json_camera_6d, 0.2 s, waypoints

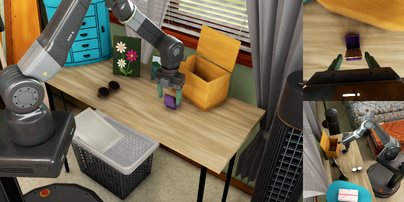R 71 -12 1284, 0 81 59, 84 32 -44, 71. Camera 813, 0 -81 -59
{"arm": {"position": [0.071, -0.012, 1.284], "rotation": [0.541, -0.501, 0.676, 0.841, 0.318, -0.438], "gripper": 0.071}}

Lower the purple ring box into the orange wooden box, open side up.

{"arm": {"position": [0.071, -0.012, 1.284], "rotation": [0.541, -0.501, 0.676, 0.841, 0.318, -0.438], "gripper": 0.045}}
